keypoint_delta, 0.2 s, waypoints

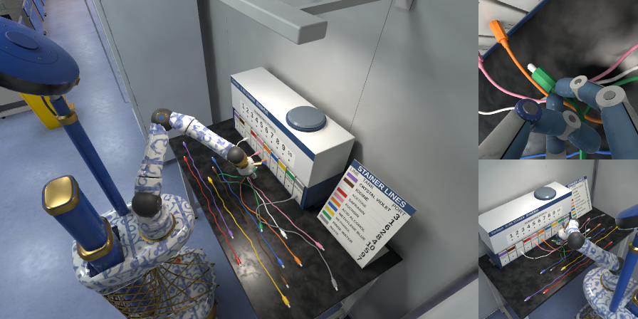R 30 979 897, 29 86 42, -50 50 -71, 14, tips 0 28 100, 8 1 144, -9 1 144. Base. Camera 1892, -2 70 71, 100 3 0

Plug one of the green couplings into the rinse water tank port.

R554500438527503468521498484t500500500i485498492m514500492 B500500500
